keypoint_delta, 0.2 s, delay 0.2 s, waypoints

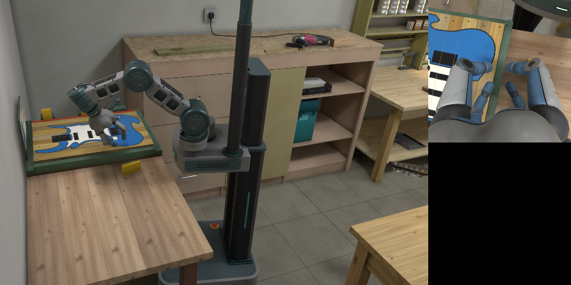R -365 824 1467, 40 86 32, -12 40 -91, 45, tips 0 -32 158, 32 0 157, 0 32 157, -32 0 157. Base. Camera 1770, 3 49 87, 100 -6 0

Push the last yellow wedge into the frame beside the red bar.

R529526442516485508522492500t500500500i500500500m500500501r500500500
